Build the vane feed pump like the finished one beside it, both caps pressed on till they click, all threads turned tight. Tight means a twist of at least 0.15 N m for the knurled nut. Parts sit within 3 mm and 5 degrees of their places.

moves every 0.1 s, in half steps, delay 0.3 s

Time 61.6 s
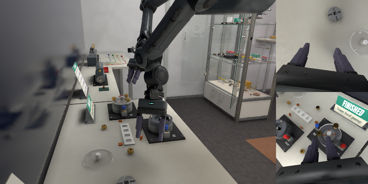C519 R490575507467574442413500550023e518477608 L505596396482584448406500533066e541483387

L463512429481520511500e526514473
L477506456492510507500e519506478
L489502481498504504500e510502489
hold
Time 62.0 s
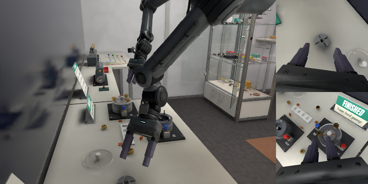C519 R490575507467574442413500550023e518477608 L492600372462568437415501553066e548489380

L501502503
hold
hold
hold
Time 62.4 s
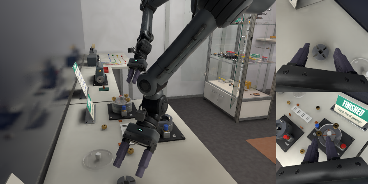C519 R490575507467574442413500550023e518477608 L491600370460567437416500554066e549489378

L495512493e506512501
L490524484e513522502
L493530483e513528504
L494528490499500502500e513526506
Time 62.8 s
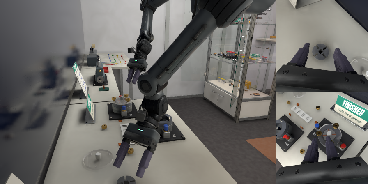C519 R490575507467574442413500550023e518477608 L490602369460567437416500554066e550490378

L497518496e510518503
hold
hold
L500500500500500500460
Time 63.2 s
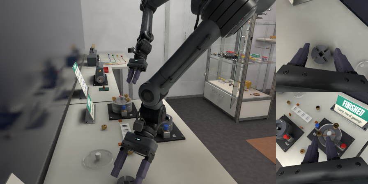C519 R490575507467574442413500550023e518477608 L489607367460567437416500554066e552496380

L500500500500500500460
L500500500500500500460
L500500500500500500460
L500500500500500500490
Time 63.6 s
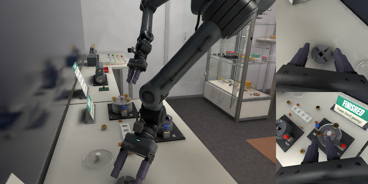C519 R490575507467574442413500550023e518477608 L489607367460566437416500554060e552496379

L500500500500500500490
L500500500500500500490
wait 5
L500482500
L501460503500502500500
L502430510500510500500
L507406528500518500500
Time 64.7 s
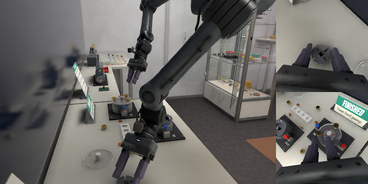C519 R490575507467574442413500550023e518477608 L489607367460567437416500554054e553495379

L515398547500522500500
L524402567500526500500e511434459
L530416585500528500500e509456477
L534430596500526500500e506482487
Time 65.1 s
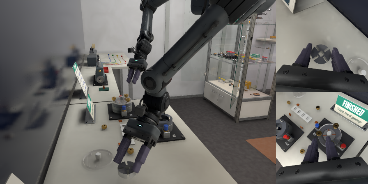C519 R490575507467574442413500550023e518477608 L491590371454567442421500562054e555482367

L539448605500526500500
L540462610497526501500
L542480616499526502500
L542494620500526500500
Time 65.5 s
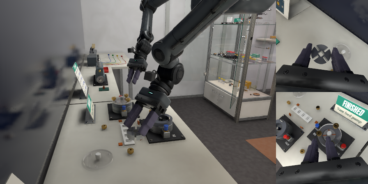C519 R490575507467574442413500550023e518477608 L499571393442567454438500578054e556476364

L543510618500528500500e512572535
L545524615500528500500e487546545
L543538609500526500500e454524564
L540554608500526500500e432506587
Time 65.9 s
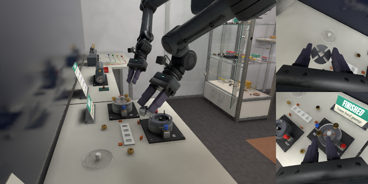C519 R490575507467574442413500550023e518477608 L509570419434567467455500589054e559493370

L537566595500526500500e417488609
L532570577500524500500
L520556552500516500500
L511538528501508498500
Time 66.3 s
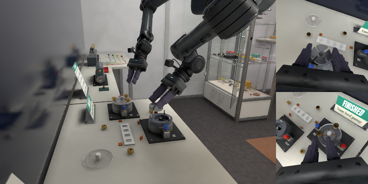C519 R490575507467574442413500550023e518477608 L518581443428566481474500597054e546495389

L506518510
L501504503
hold
hold
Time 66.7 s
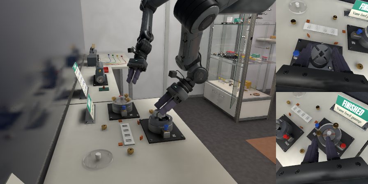C519 R490575507467574442413500550023e518477608 L521590450427567487482500598054e539493404

L503500499
L504504497
L503512499
L500516500
L500518500
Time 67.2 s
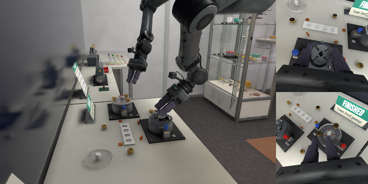C519 R490575507467574442413500550023e518477608 L521591450427567487482500598054e539494404

L500518500
L500510500
hold
hold
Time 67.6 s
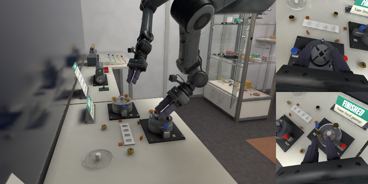C519 R490575507467574442413500550023e518477608 L521595450427567487482500598054e538494408

L500500500500500500510
L500500500500500500507
hold
hold
hold
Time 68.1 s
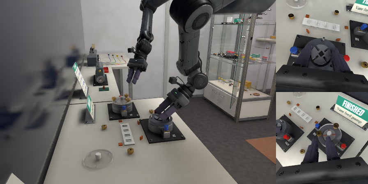C519 R490575507467574442413500550023e518477608 L521595450427567487482500598054e537494409

hold
L500500500
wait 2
L500484500500498500500
L498468499501494498462
L491466491502486492500
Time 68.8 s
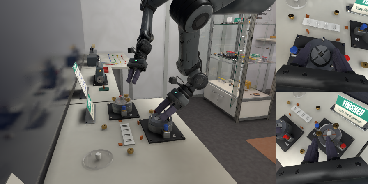C519 R490575507467574442413500550023e518477608 L521595450427567487482500598061e537494408

L485470484503480488500
L482472482505476489500
L481472484505474489500
L472486471507466486500e608590469
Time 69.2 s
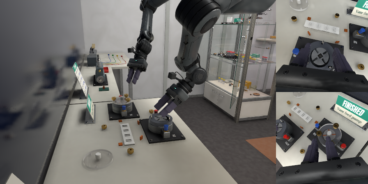C519 R490575507467574442413500550023e518476608 L520589449431570482474500597061e545499395

L451512450509452480500e595582501
L440536440516442476500e563562530
L446558450520440476500e528538540
L459566465520446481500e498516537
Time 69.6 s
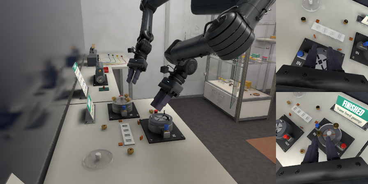C519 R490575507467574442413500550023e518477608 L514586443446578470452500587023e566517389

L474554481517462488500
L482532491509478495500
L492512498
L496502503502498501500
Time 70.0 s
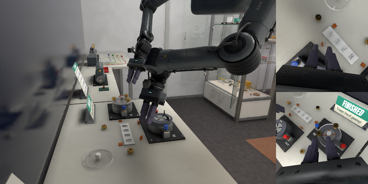C519 R490575507467574442413500550023e518477608 L504599432476591465419501558023e569522396

L499500502
hold
hold
L495512491
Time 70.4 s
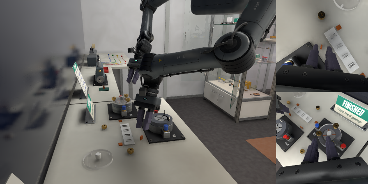C519 R490575507467574442413500550023e518477608 L503601432478591466416500555023e568522397

L491526482
L491532482
L494530490
L499518497
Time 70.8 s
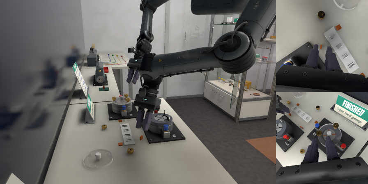C519 R490575507467574442413500550023e518477608 L502603431478591466416500555023e566520395

hold
L500500500
L500500500502500501478
hold
